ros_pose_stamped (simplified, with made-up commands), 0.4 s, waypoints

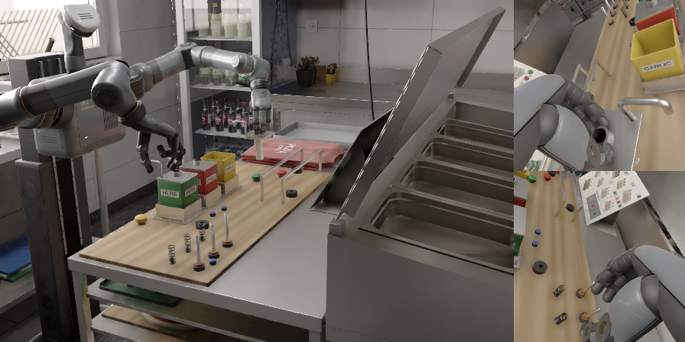R 616 -367 245, 1 1 -100, 58 81 1, 36, tips 17 20 123, 26 73 125, 6 73 125, -13 40 66. L 556 299 176, -1 -1 -100, -56 83 0, 17, tips 16 -31 123, 25 -64 125, 6 -66 123, -13 -42 57. Base. Camera 1389 -1450 649, -41 86 -31, 90 43 -2
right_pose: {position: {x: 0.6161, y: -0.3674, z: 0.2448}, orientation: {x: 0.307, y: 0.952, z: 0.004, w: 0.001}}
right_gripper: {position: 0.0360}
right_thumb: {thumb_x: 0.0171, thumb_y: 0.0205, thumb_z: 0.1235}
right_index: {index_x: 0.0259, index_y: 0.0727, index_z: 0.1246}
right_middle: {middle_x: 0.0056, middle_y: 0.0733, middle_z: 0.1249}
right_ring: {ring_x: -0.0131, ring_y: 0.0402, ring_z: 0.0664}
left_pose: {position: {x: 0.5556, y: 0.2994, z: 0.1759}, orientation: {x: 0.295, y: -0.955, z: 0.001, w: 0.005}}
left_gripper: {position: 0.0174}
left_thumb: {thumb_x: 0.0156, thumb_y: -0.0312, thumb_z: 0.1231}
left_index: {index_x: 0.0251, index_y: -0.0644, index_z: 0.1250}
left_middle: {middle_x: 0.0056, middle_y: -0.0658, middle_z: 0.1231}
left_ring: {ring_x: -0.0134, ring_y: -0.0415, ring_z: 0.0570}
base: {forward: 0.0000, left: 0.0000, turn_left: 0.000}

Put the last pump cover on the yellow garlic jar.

right_pose: {position: {x: 0.6164, y: -0.3676, z: 0.2442}, orientation: {x: 0.307, y: 0.952, z: 0.004, w: 0.001}}
right_gripper: {position: 0.0362}
right_thumb: {thumb_x: 0.0172, thumb_y: 0.0200, thumb_z: 0.1235}
right_index: {index_x: 0.0263, index_y: 0.0726, index_z: 0.1245}
right_ring: {ring_x: -0.0132, ring_y: 0.0405, ring_z: 0.0664}
left_pose: {position: {x: 0.5414, y: 0.2349, z: 0.2320}, orientation: {x: 0.311, y: -0.950, z: -0.001, w: 0.006}}
left_gripper: {position: 0.0028}
left_thumb: {thumb_x: 0.0183, thumb_y: -0.0486, thumb_z: 0.1175}
left_index: {index_x: 0.0242, index_y: -0.0512, index_z: 0.1209}
left_middle: {middle_x: 0.0056, middle_y: -0.0626, middle_z: 0.1216}
left_ring: {ring_x: -0.0134, ring_y: -0.0425, ring_z: 0.0561}
